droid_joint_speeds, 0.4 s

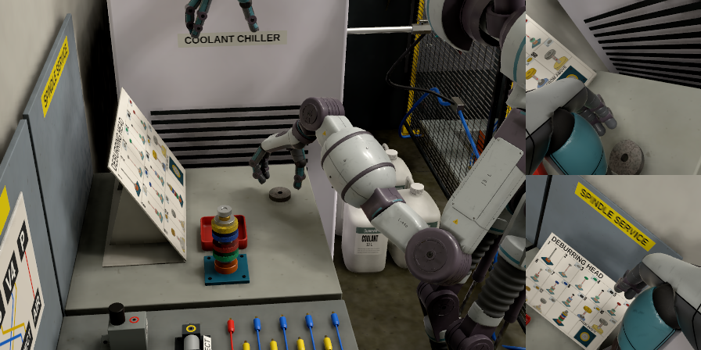R joints -9 138 28 117 94 -45 61, 651 -240 456, 0 0 -100, 100 0 0, 119, tips 21 -14 152, 30 130 154, 6 130 155. L joints 48 14 -60 115 22 -84 30, 524 -178 57, 0 -1 -100, -76 65 0, 73, tips 21 -11 153, 30 -104 155, 6 -104 155. Torso joints 537. Camera 960 1407 1033, -21 -84 -51, -97 24 0

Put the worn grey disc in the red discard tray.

[0.00, -0.01, 0.00, 0.00, 0.00, 0.00, 0.00, 0.00, 0.000, 0.000, 0.000, 0.000, 0.000, 0.000, 0.000, 0.000, 0.000, -0.01, 0.00, -0.01, -0.01, -0.02, 0.02, 0.00, 0.39, 0.000, 0.000, 0.000, 0.000, 0.000, 0.000, 0.000, 0.000, 0.000, 0.000]
